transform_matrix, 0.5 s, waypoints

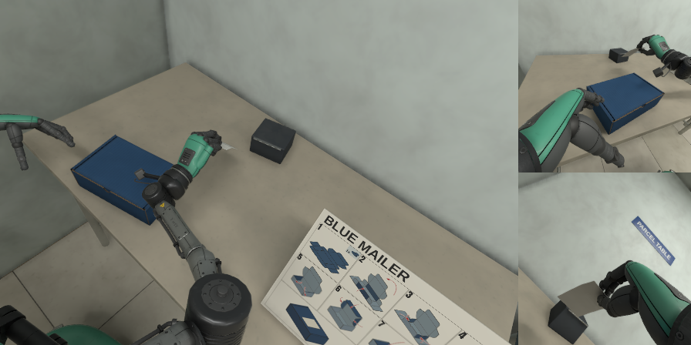R 689 -83 172, 88 -19 -44, 47 15 87, 0, tips 15 41 123, 24 54 125, 6 51 125, -10 43 56, -22 42 51. L 446 269 131, -14 -66 -74, -97 24 -3, 96, tips 15 12 123, 21 -105 124, 4 -106 125, -13 -106 122, -28 -103 103. Base. Camera 185 -399 775, 61 21 -76, 47 -88 13
right matrix: 0.099 0.473 0.875 0.689 0.970 0.150 -0.190 -0.083 -0.221 0.868 -0.444 0.172; gripper: 0.000; thumb: 0.015 0.041 0.123; index: 0.024 0.054 0.125; middle: 0.006 0.051 0.125; ring: -0.010 0.043 0.056; little: -0.022 0.042 0.051
left matrix: -0.194 -0.971 -0.139 0.446 -0.713 0.237 -0.660 0.269 0.674 -0.029 -0.738 0.131; gripper: 0.096; thumb: 0.015 0.012 0.123; index: 0.021 -0.105 0.124; middle: 0.004 -0.106 0.125; ring: -0.013 -0.106 0.122; little: -0.028 -0.103 0.103
base: 0.000 0.000 0.000

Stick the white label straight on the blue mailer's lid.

right matrix: 0.106 0.473 0.875 0.615 0.970 0.146 -0.196 -0.006 -0.221 0.869 -0.443 0.173; thumb: 0.015 0.050 0.121; index: 0.022 0.050 0.123; middle: 0.006 0.045 0.122; little: -0.022 0.042 0.052
left matrix: -0.446 -0.874 -0.193 0.473 -0.675 0.470 -0.569 0.259 0.588 -0.124 -0.800 0.137; gripper: 0.087; thumb: 0.015 0.004 0.124; index: 0.021 -0.096 0.125; middle: 0.004 -0.098 0.125; ring: -0.013 -0.098 0.122; little: -0.027 -0.093 0.107
